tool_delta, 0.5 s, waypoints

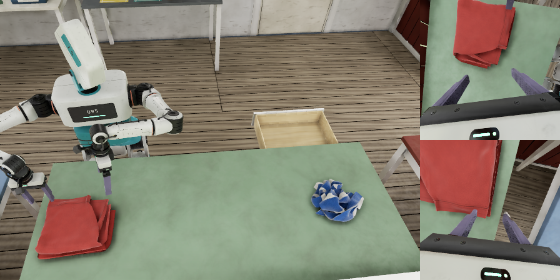R -738 1226 710, 2 100 -1, -99 2 -15, 77. L -436 1113 738, -12 98 -15, -45 8 89, 126. Base. Camera 2125, 1 75 66, 100 -1 0

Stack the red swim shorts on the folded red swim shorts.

R523459442502499500527 L499500500500500500500 B499500500
